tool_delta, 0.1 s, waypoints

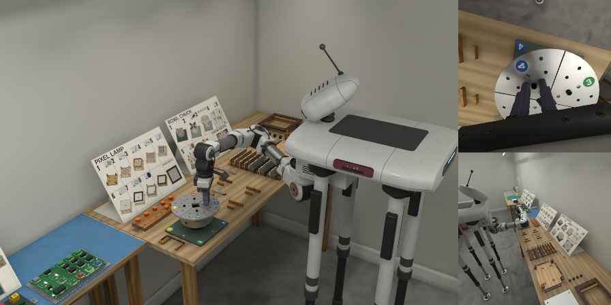R -114 1076 1719, 0 100 -1, -14 -1 -99, 17. Base. Camera 2063, -1 45 89, 100 2 0

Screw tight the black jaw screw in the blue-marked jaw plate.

R500499500500500499483 B500500500
